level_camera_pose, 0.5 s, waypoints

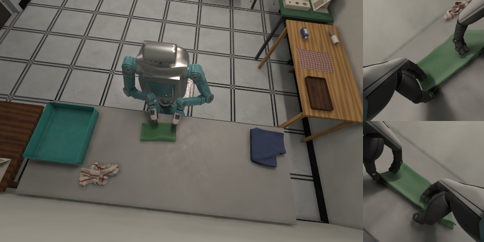R -126 1351 562, 19 98 -7, -1 -7 -100, 43, tips 15 18 124, 21 76 125, 4 76 125. L 14 1352 533, -15 99 -4, 12 5 99, 42, tips 15 -19 125, 21 -76 126, 4 -75 125. Base. Camera 2195, 6 92 38, 100 -6 0
R468838390519598493499493400043t500500500i500500500m500500500 L504838383485599496512505599042t500500500i500500500m500500500 B500500500

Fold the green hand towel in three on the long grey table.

R462834391513599495498495400058t500492500i500507500m500507500 L503835384492600497507503600056t501508500i500493500m500493500
